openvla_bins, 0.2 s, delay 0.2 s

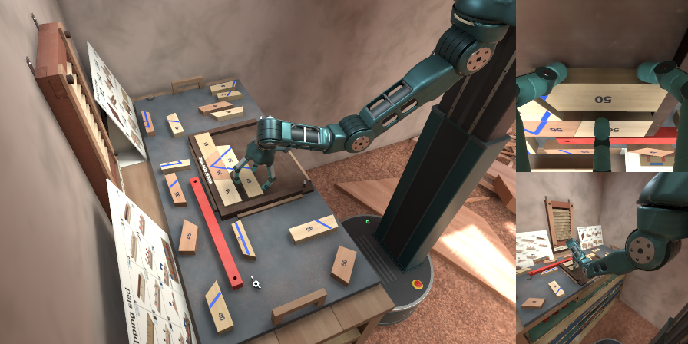R -19 21 1099, -25 74 62, -11 62 -78, 79, tips 0 -48 153, 41 24 153, -41 24 153. Base. Camera 872, 1 -69 -72

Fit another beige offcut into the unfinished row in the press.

122 131 126 128 128 128 136 128 128 128 128 128 128 128 128 128 128 128 128
